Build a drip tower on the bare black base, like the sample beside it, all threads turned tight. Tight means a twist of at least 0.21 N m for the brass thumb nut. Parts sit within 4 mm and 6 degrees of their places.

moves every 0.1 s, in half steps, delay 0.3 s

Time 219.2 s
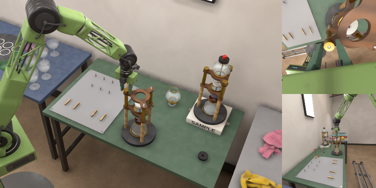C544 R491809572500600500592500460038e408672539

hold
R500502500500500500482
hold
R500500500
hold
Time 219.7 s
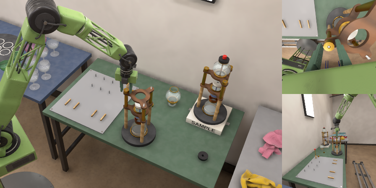C544 R491809572500600500598500480038e408672539

hold
hold
R500500500500508500500
R500500500500538500500
R500500500500568500500
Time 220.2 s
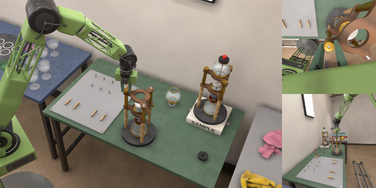C544 R491809571500600500598500480029e408672539

R500500502500582500500
R500500502500584500500
R500500500500584500500
R500500500500584500500
R500500500500584500500
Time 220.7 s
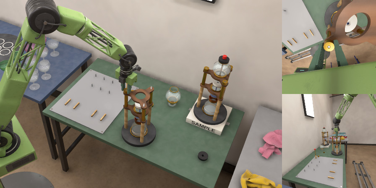C544 R491809571500600500571500429029e408672539

R500500502500584500500
R500500502500584500500
R500500502502584500500
R500498500502582500500
R500498500502580500500
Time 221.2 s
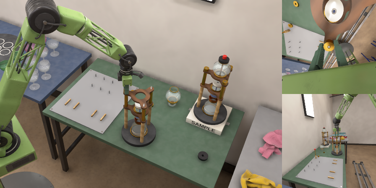C544 R491809571500600500508500400029e408672539

R500498502502580500500
R500498502502580500500
R500498502502580500500
R500498502502580500500
R500498500500580500500
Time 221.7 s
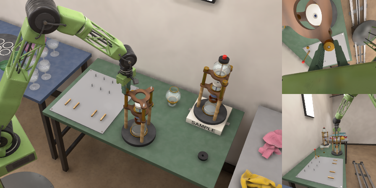C544 R491809571500600500431500427029e408672540

R500498500500580500500
R500498502500580500500
R500498502500580500500
R500498502502582500500
R500498500502584500500
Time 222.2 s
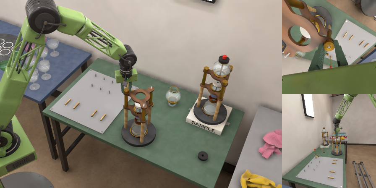C544 R491809571500600500401500486029e408672540

R500500498500564500500
hold
R500500500500506500500
hold
R500498500500500500492
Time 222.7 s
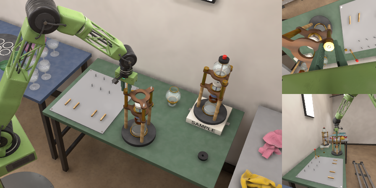C544 R491809571500600500413500549028e408672539

R500498500500510500500
R500498500500526500500
R500498500500528500500
hold
hold
R500498500500504500512
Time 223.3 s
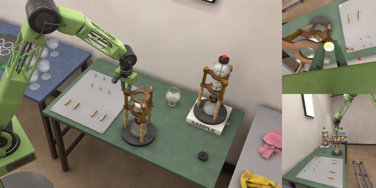C544 R491809572500600500417500555027e408672539

hold
hold
hold
hold
hold
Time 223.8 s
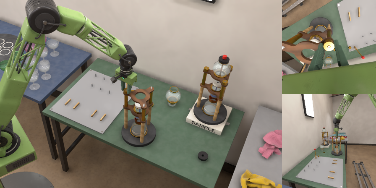C544 R491809572500600500420500560036e408672539

R500488500
R500474500
R500462500
R500456500500500500512
R498460500
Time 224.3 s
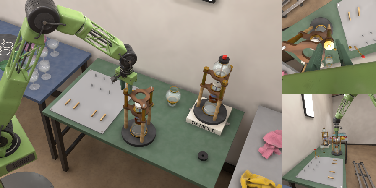C544 R491807572500600500421500561040e407671539

R500470500
R502486500
R500496500
hold
hold
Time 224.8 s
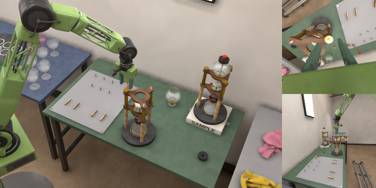C544 R491797572500600500421500561052e402669537

B500500499
B500500489
B500500472
B500500455
B500500445
B500500443
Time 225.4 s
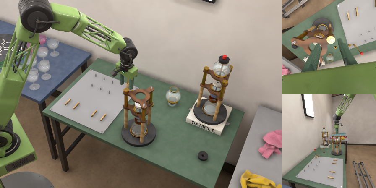C544 R493797565500600500423500564052e403669534

B500500449
B500500463
B500500482
hold
hold
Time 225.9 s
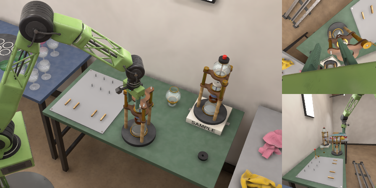C544 R502797534500600501435500576052e407669520

hold
hold
R498484502500496500500
R492472506500492500500
R482478516500484498500
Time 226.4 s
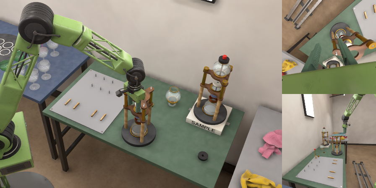C544 R502797531500600500437500577052e408669518

R473498523498474496500
R467514527498466496500
R463520531498464496500
R461524533498462498500
R461524533498462496500
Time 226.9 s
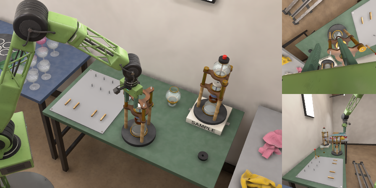C544 R498794534502600500425502567052e403666519

R463526531498462496500
R461524531498462496500
R461524533498462498500
R459524533498462498500
R463526535498462496500
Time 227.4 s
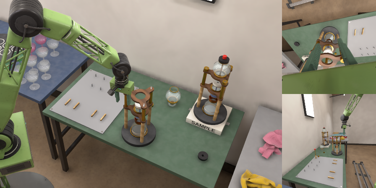C544 R488801543506600499407506536052e397665522

R465526533500462496500
R467524533500462496500
R469526533498462496500
R473526537498462496500
R477528537498462498500
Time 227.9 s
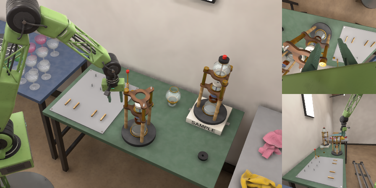C544 R477808553510599501401510497052e393663527

R483528538498462498500
R487528540498462496500
R489528540500462496500
R493528540500462496500
R499530540498462496500
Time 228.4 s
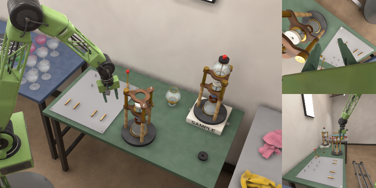C544 R471816563513599502408513462052e394665533

R501530542498462496500
R505530542498462496500
R509532542498462496500
R513532544498462496500
R515530544500462496500
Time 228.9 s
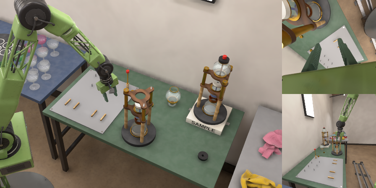C544 R471823573515599506426515435052e398667539

R517532546500462498500
R519532547498462496500
R517532544498462496500
R515532544498462496500
R519532547498462496500
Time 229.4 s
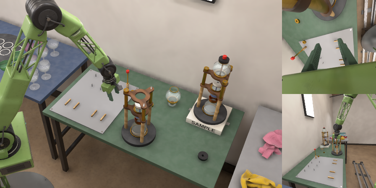C544 R475832585515598510454516412052e407673547

R517532546498462496500
R517532544500462496500
R517532544500462496500
R517534544498462496500
R517532544498462496500
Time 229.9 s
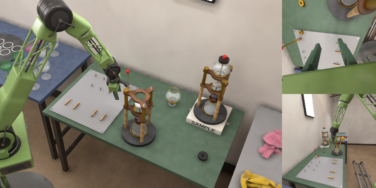C544 R480841599515598514492515401052e417682558

R517532546498462496500
R517532544500462496500
R517532546500462496500
R517532544498462496500
R515532544498462496500
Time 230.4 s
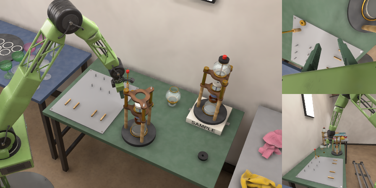C544 R484850611513598517528513405052e425690567

R515532542498462496500
R517532544498462496500
R517532546500462496500
R517532544500462496500
R515532544498462496500
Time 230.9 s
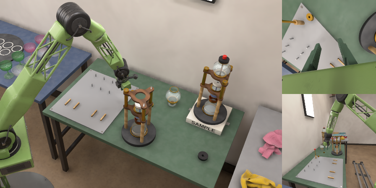C544 R488858622510598519557510419052e430698574

R515532544498462496500
R517532544498462494500
R517532542500462494500
R515534544500462496500
R517532544498462496500
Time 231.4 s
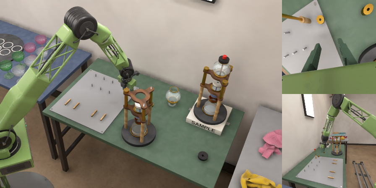C544 R493867634506598520583506444052e437708582

R517532544498462496500
R515530542498462496500
R515530538498466496500
R511524532500472498500
R507516522500480498500
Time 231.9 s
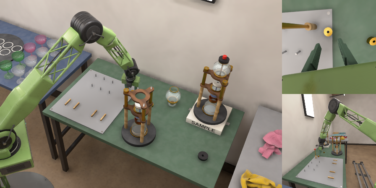C544 R497876646502598520597502477052e442718591

R504508510
hold
hold
R500500500
hold
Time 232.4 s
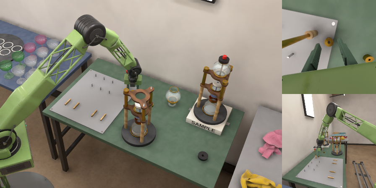C544 R499880652501598520600500496052e445726596

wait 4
R498500502
hold
hold
hold
R500516502500498500500
R498532504500498500488
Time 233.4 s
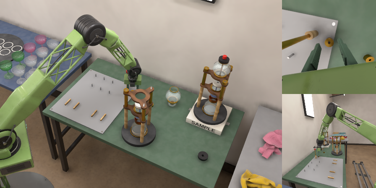C544 R499880652501598520600500496052e444726596

R498538504
R500526502
R502514500
hold
hold
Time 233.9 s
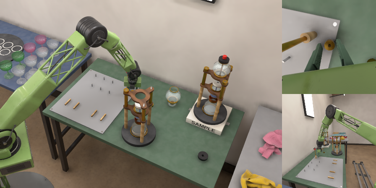C544 R499886653500598520600500496039e446730598

R500500500500500500481
hold
R500500500
hold
hold
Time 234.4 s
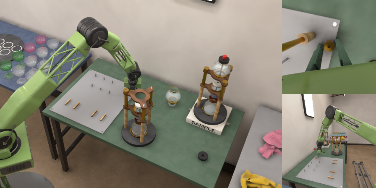C544 R499887653500598520600500496034e447731598

hold
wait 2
R500482500
R500458498500498500500
R504432484500494500500
R511416468500488500500
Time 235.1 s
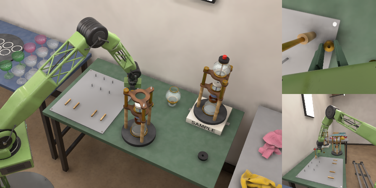C544 R499887653500598520600500496029e447731598

R517408450500480500500
R520408440500474500500
R524412435500474500500
R522412437500474500500
R522412437498474500500
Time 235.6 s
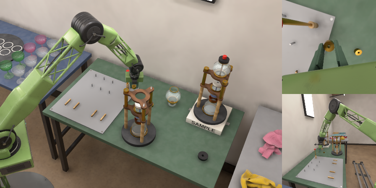C544 R502867645498598520600500508029e443718589

R522410437498472500500
R524410435500472502500
R524412435500474502500
R524412435500474500500
R522412435500474500500
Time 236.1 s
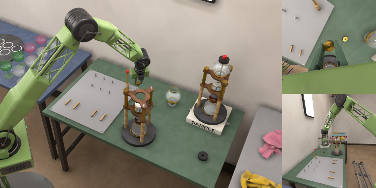C544 R507843627494598519594500533029e439704573

R522412437500474500500
R524412437498472500500
R522412435498472500500
R524412435500474500500
R524412435500474500500
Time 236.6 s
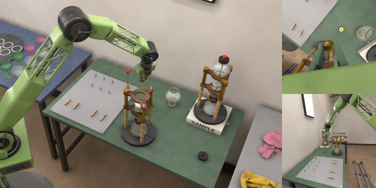C544 R514816608489598516582500557029e434692555

R522412437500474500500
R522416439500474500500
R519426442500476500500
R517458454498480502500
R511492466498484502500
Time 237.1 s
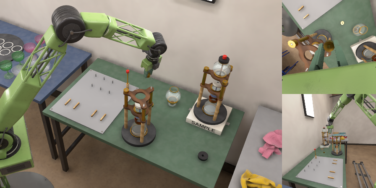C544 R520795592486598514567500574029e430687546

R508536482500488500500
R502564492500492500500
R502568498500496500500
R500554500500498500500
R498526500
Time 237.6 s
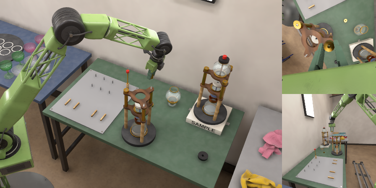C544 R523792582483598511554500584029e432686541

hold
R500500500
hold
hold
hold
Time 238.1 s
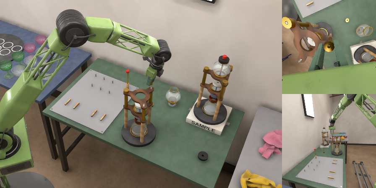C544 R523801582483598510553500585029e435689542

hold
R506508492
R512516484
R510522488
R504524496
R500522500
R500516500
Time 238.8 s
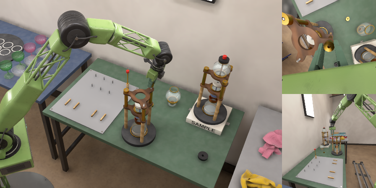C544 R525804580483598511553500585029e437690541

R500508500
hold
hold
R500504500500500500513
hold
hold
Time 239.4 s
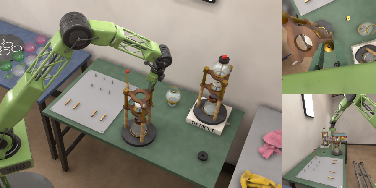C544 R525808580483598511553500585029e439691542

hold
R500500500500496498500
R500500500498488496500
R500500500498480494500
R502500500498472492500
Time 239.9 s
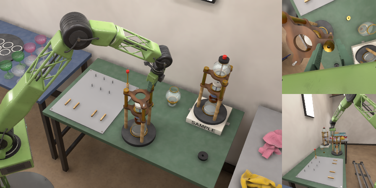C544 R525808580483598511553500585042e439692542

R502502498498468490500
R500502498498466488500
R502500498496464488500
R502500498496464488500
R502502500498466490500
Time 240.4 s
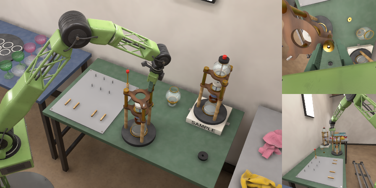C544 R525809580488599506532498595042e436690543

R502500498498466490500
R504500500496470490500
R502500500498478492500
R500500500500488496500
R500500500500496498500
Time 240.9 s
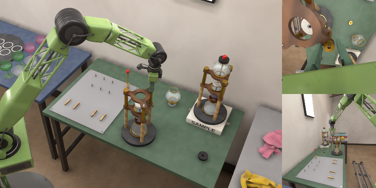C544 R526809580497600501500499600042e433688544

hold
hold
R500502498500500500479
hold
R500500500
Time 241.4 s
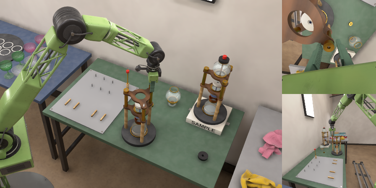C544 R526809580500600500492500600042e432687544

hold
hold
hold
hold
hold
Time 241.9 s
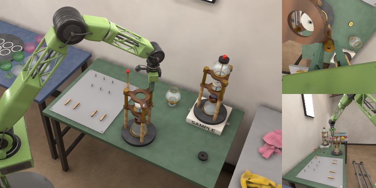C544 R526809580500600500491500600029e432687544

R500498500500534500500
R500498500500568500500
R500498500500580500500
R500498500500582500500
R500498500500582500500
R500498500500582500500
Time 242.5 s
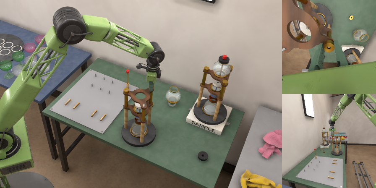C544 R526809580500600500523500597029e432687545

R500498500500582500500
R500498500500582500500
R500498500500582500500
R500498500500582500500
R500498500500582500500
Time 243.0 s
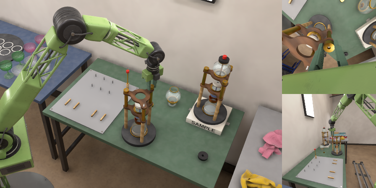C544 R526809580500600500584500554029e432687545

R500498500500582500500
R500498500500582500500
R500498500500582500500
R500498500500582500500
R500498500500582500500
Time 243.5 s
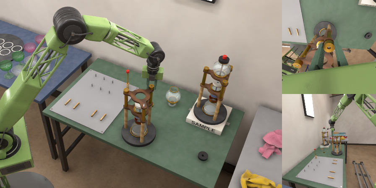C544 R525809580500600500598500480029e432687545

R500498500500582500500
R500498500500582500500
R500498500500582500500
R500498500500582500500
R502498500500580500500
